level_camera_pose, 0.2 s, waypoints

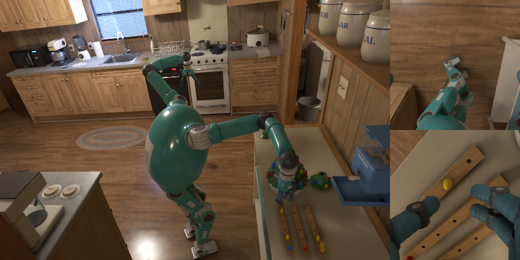R 300 903 784, 0 100 2, 75 -1 66, 31, tips 0 -24 146, 12 24 147, -12 23 147. L -124 730 1826, 0 100 0, 99 0 -14, 126, tips 0 75 145, 12 -74 147, -12 -74 147. Base. Camera 1000, -6 53 85, 99 12 0
R575726446500600502575499566031t500500500i500500500m500500500 L469683707500600500599500486126t500500500i500500500m500500500 B500500500

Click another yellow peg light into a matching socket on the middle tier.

R574731443500600500578500563031
